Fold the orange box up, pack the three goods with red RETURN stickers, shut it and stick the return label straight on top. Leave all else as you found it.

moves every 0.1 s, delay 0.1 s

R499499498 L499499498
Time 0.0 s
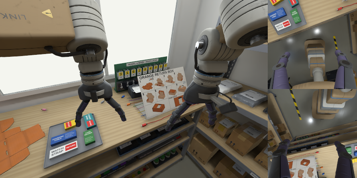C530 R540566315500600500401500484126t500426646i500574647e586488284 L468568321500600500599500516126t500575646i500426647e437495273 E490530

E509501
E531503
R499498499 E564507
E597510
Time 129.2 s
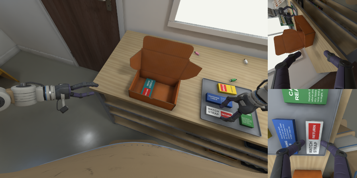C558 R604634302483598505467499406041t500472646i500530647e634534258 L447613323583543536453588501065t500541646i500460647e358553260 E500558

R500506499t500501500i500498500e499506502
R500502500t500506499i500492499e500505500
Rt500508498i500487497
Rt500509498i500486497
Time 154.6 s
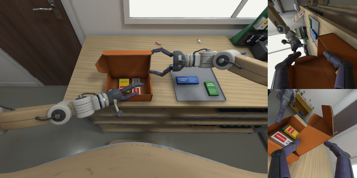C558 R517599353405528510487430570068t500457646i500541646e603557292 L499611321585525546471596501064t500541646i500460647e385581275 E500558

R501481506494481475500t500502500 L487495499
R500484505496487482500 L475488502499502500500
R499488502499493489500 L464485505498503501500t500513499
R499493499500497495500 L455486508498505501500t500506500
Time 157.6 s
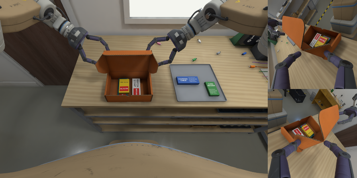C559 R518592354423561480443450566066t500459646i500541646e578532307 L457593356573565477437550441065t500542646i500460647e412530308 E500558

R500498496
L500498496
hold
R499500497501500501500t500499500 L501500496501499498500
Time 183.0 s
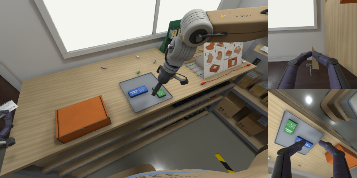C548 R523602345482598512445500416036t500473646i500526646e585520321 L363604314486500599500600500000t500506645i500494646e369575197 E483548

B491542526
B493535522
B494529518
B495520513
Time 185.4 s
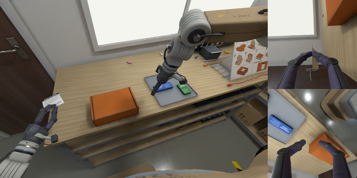C548 R522603346482598512445500416036t500473646i500526646e583520321 L411605322513500599500600500000t500506645i500494646e378589204 E483548

R462508518 L554500509500510500500e517515520
R456508521 L553500508500510500500e518514520
R456509521501499500500 L552500508500510500500e519513521
R461508518 L552500508500509500500e520512523
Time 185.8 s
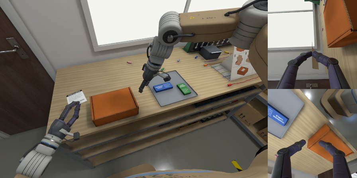C548 R506606354482598511446499416036t500473646i500526646e566522325 L435606326528500596500600500000t500506645i500494646e386595212 E483548

R472505512 L553500507500509500500
R483502508501500501500 L554500508500510500500
R493500503 L552500508500510501500
L547499507500508501500
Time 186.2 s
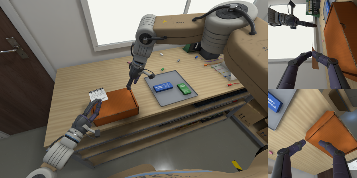C548 R493609360482598511447500415036t500473646i500526646e550525325 L458606330541500591500600500000t500506645i500494646e396601221 E483548

L536499505500506500500
L522499503500504500500
L510499500499503500500
L503499499
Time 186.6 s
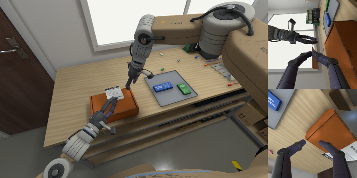C548 R492609360481598511447500415036t500473646i500526646e549525324 L474607332549499587500600501000t500506645i500494646e404603228 E483548

L500499499500500500500
hold
hold
hold
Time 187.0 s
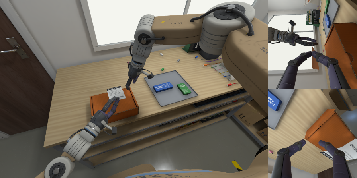C548 R492609360481598512447500415036t500473646i500526646e550525324 L475607332550500587500600500000t500506645i500494646e404603228 E483548

hold
L499499499
L498499498
hold
L500499499
hold
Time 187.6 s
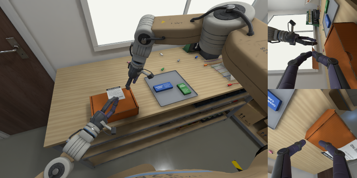C548 R492609360481598512447500415036t500473646i500526646e550525324 L475607332550500587500600500000t500506645i500494646e403602228 E483548

hold
L500501500497500499500
Rt500497500i500504500 L499505502492500498500
L498509505486501495500
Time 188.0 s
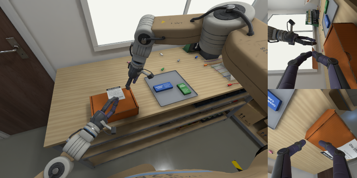C548 R492609360481598512447500415037t500473646i500526646e550525324 L475608333550503587501600496000t500506645i500494646e403602228 E483548

R499499498 L498513506481501493500
R493500496500501500500 L498514505478500493500
R486501493500502500500 L499512503477500493500e492491517
R476503490500504500500 L499510500477500493500
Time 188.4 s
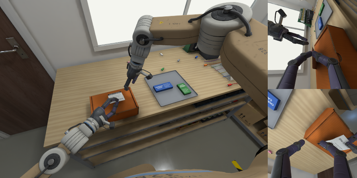C548 R490610360481598512446500416043t500470646i500530646e548525324 L474614335552522583511594468000t500506645i500494646e402601232 E483548

R468506487500505500500 L500508498480501494500
R467508485501505500500 L500505499485501496500
R469509486501504500500 L500503499491500497500
R476512490500503500500 L501500499496500499500
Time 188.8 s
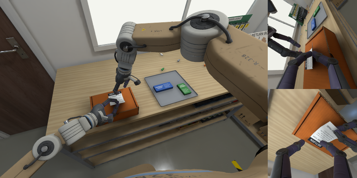C548 R477613355483598513441500420043t500470646i500530646e537528321 L474619335554539574518581445000t500506645i500494646e400598238 E483548

R485516493
R491518495
R496517496 L501499499500500500500t500491496i500513494
R499513497 L501498499t500497499i500505498
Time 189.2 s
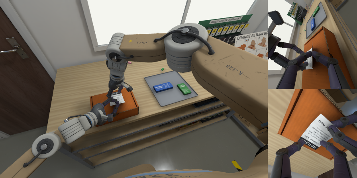C548 R470621352483598513439500421043t500470646i500530646e527534318 L474619335554540574518580443000t500506645i500494646e400597239 E483548

R502510499 Lt500501500i500499500
R502510499 L502497499t500503500i500497500
R502510499500501500500 L502496500t500499499i500500499
Rt500504500i500494500 L502495500t500500499i500498500
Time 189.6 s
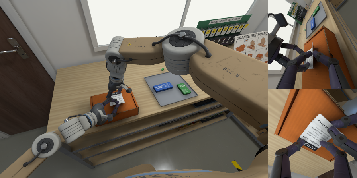C548 R470622353483598514439500421043t500470645i500529645e526536318 L473619336554541574518580443000t500509646i500492646e400597240 E483548

Rt500509498i500487498 Lt500508499i500491500
Rt500513497i500481496 L502495499t500511499i500490500
Ri500484497 L502495498t500507500i500494501
Rt500506500i500495500 L502495497t500511500i500491501
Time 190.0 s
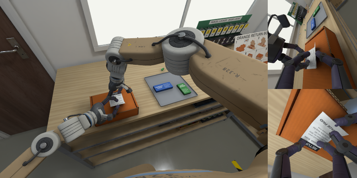C548 R470623354484597515438502422024t500475643i500516643e526536317 L473618336554541574518580443016t500518646i500485646e399597240 E483548

Rt500493504i500516505 L503495496t500510500
Rt500491504 L503495496t500508499
Rt500489505i500516504 L502496496
R501508497498499501500t500488504i500516503 L503497496
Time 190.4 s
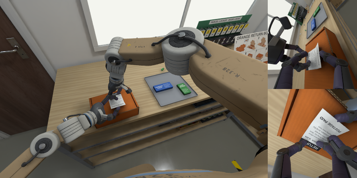C548 R470622353484597515438502422026t500476644i500519644e526536318 L474617335554540574518580443034t500529646i500478647e399597240 E483548

Rt500487504i500517503 L503497494t500499500
R502509498t500486504i500517503 L504497491t500498500
Rt500485504i500517503 L505497487t500497500
Rt500483505i500518504 L502498488t500496500
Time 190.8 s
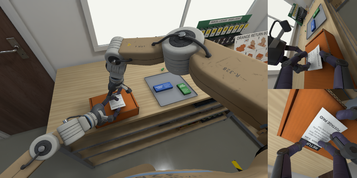C548 R469622353483597515438501421034t500475645i500525645e526536318 L475616333554540574518580443033t500528646i500477647e399597239 E483548

Rt500484504i500516503 L502498489t500500501i500497500
Rt500483503 L499496489
R503510500i500514503 L496494490t500504500i500494500
R503506499t500482503 L493492492
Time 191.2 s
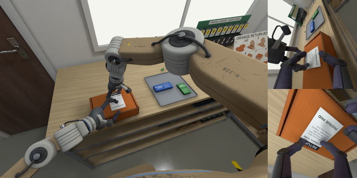C548 R469622353483597514438501421041t500473646i500530646e526536318 L474615328554540574518580443035t500527646i500475647e398598236 E483548

R504501499 L491490492
R504494499i500510502 L490490492
R504487499t500491500i500501500 L491490492
R502485498t500506498i500491498 L494492494
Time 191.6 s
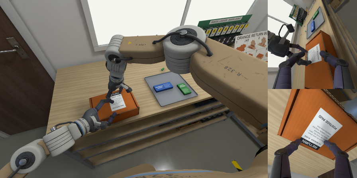C548 R470620352483598514439500421069t500457649i500542649e527535317 L470612324554540574518580443042t500529646i500471647e394597232 E483548

R502490497t500512498i500489498 L497495495
R502495498t500511498i500491498
L500498499
hold
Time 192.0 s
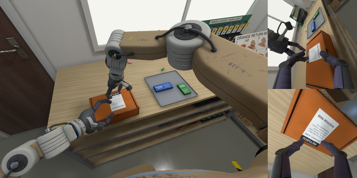C548 R470617352483598513439500421047t500468646i500531647e528532318 L468610323555540574518580443042t500529646i500471647e391596231 E483548

Rt500501500i500499500
Rt500501500
hold
L502499499
R502498499
L502499499
R502499498
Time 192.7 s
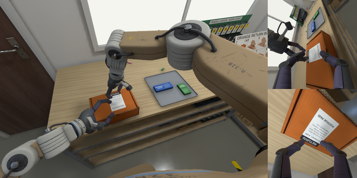C548 R470617352483598513439500421044t500470646i500530646e528532318 L468610323555540574518580443042t500529646i500471647e391596231 E483548

R502499498
hold
R502499497500498500500 L498497498501501500500t500512500i500489500
R502500494500494500500 L491495495502502499500i500488500
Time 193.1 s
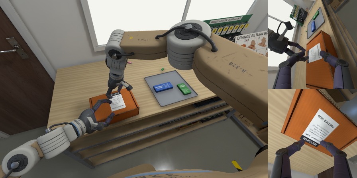C548 R470617352483598513439500421044t500470646i500530646e528532318 L469610323555540574518580443042t500529646i500471647e391596231 E483548

R503504491500492500500 L480491489504503498500
R503509489500491500500 L470487483507505497500
R502512490500492500500 L465484481508507496500
R502513494 L466485482508506497500
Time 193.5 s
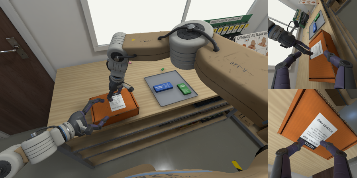C548 R471619349482598511448500415044t500470646i500530646e530533319 L460607319559534573518583447064t500541646i500460647e382592224 E483548

R503508497 L474488486506505497500
R503498496 L487492492504503498500
R505492493499504501500 L495497497
R506486488500510501500
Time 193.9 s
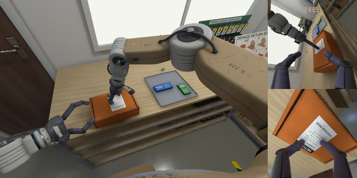C548 R471622347482598511451501413044t500469646i500530646e531535320 L449602313566525571518586453065t500541646i500459647e373584216 E483548

R507487482500516500500e505491502
R509495477500522500500 L501498499
R508503479500521500500
R506511485499514500500
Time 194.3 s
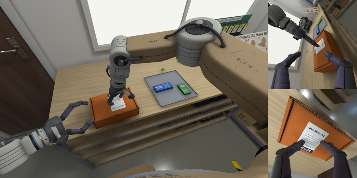C548 R474618340484597516432500426044t500470646i500530646e535532321 L448601313566525571518587453065t500541646i500459647e373584215 E483548

R504513491499507500500
R503509496
R503500497t500489500i500511500
R505490497t500487500i500513500
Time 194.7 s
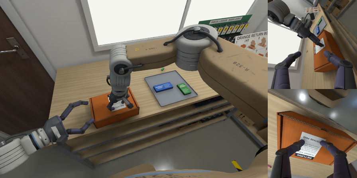C548 R475622337486597517423500437043t500470646i500530646e535535321 L448601313566525571518587453065t500541646i500459647e373584215 E483548

R509480499t500487500i500512500
R516475501t500496500i500504500
R523475503500501501500t500501500
R529478504500503503500i500499500e532483507
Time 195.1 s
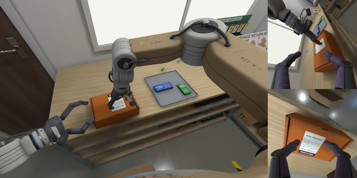C548 R479616336486597517423500436069t500456646i500542646e539531323 L448601313566525571518587453065t500541646i500459647e373584215 E483548

R534482505499506507500e546488508 Le498497503
R536487505499509511500e558500507
R538490505499512514500e564505502
R539492505498513516500
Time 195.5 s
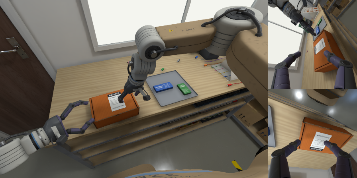C548 R492608339477596519418492443067t500458646i500541647e559527326 L448601313566525571518587453065t500541646i500459647e372583215 E483548

R539492505498513516500
R537493504499513515500
R530494503499511513500
R520495502500507509500
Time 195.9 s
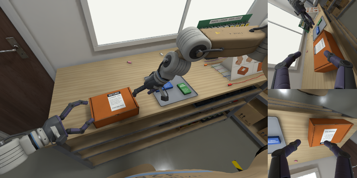C548 R508604341460588524413470461066t500458646i500541647e589531321 L448601313566525571518587453065t500541646i500459647e372583215 E483548

R512497502500504505500
R504498500
hold
hold
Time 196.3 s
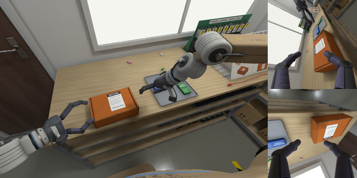C548 R513603342454585526413463467066t500458646i500541647e598534316 L448601313566525571518587453065t500541646i500459647e371583216 E483548

hold
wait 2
R499499499
hold
hold
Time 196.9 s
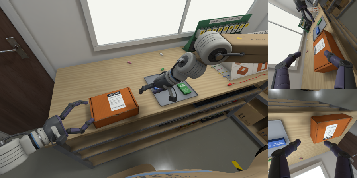C548 R513603342454585526413463467066t500458646i500541647e598534316 L448601313566525571518587453065t500541646i500459647e372583216 E483548

R500499499
L500499498
hold
hold
hold
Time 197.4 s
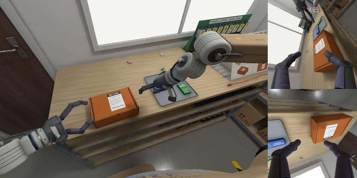C548 R513603342454585526413463467066t500458646i500541647e598534316 L448601313566525571518587453065t500541646i500459647e372583215 E483548

hold
hold
hold
hold
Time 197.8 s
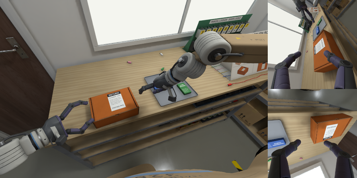C548 R513603342454585526413463467066t500458646i500541647e598534316 L448601313566525571518587453065t500541646i500459647e372583215 E483548

hold
hold
hold
hold
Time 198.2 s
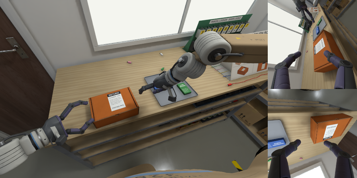C548 R513603342454585526413463467066t500458646i500541647e598534316 L448601313566525571518587453065t500541646i500459647e372583215 E483548

done
